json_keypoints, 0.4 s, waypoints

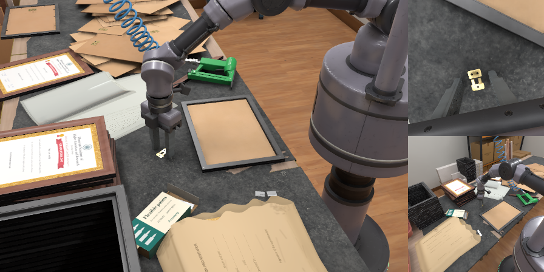R 483 397 16, 0 0 -100, -98 19 0, 46. Camera -76 1165 802, 38 -69 -62, -87 -50 2
{"arm": {"points": [482.7, 397.4, 135.6, 515.1, 391.1, 15.6, 450.4, 403.7, 15.6]}}

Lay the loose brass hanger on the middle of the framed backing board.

{"arm": {"points": [482.8, 397.9, 130.0, 495.6, 395.4, 10.0, 470.2, 400.6, 10.0]}}
